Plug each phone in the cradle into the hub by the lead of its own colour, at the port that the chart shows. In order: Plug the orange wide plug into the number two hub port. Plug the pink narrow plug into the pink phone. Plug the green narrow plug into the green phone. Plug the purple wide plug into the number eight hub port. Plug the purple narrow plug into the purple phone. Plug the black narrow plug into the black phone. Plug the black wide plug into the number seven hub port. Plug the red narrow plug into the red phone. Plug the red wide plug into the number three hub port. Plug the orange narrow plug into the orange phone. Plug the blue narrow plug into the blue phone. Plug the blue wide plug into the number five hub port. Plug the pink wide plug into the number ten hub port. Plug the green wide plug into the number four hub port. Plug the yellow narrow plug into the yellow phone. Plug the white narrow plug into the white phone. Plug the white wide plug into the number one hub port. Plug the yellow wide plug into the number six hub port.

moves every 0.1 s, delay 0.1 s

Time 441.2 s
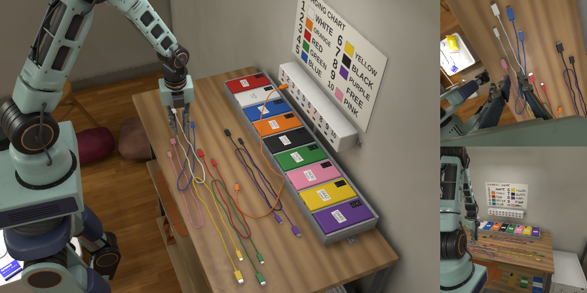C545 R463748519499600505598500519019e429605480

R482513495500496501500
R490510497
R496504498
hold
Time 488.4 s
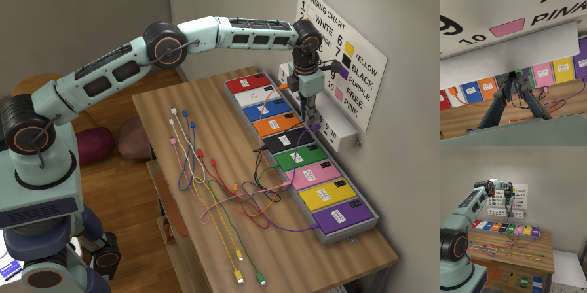C545 R559726506515599507536501407015e465646478

hold
R508500503
R510500504
R510500504
R506500503
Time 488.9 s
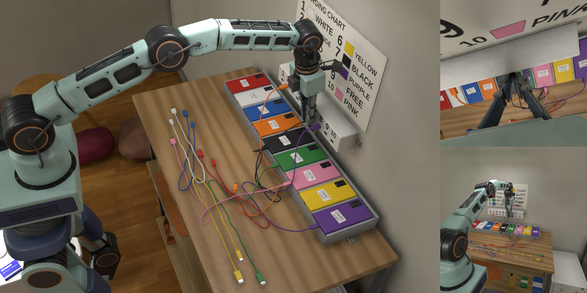C545 R560726506514599507536501407015e466649478

R502500501
R499500500
R498500499
hold
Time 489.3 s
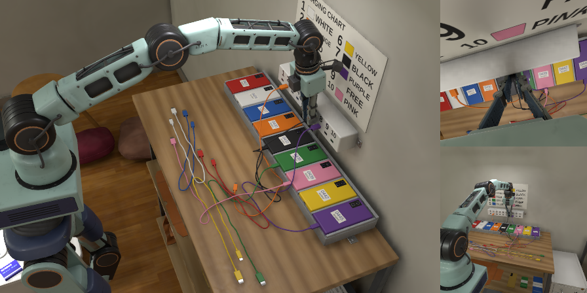C545 R560726507516599507536501407015e465646478

hold
R499500500500500501510
R499500500500500501507
hold
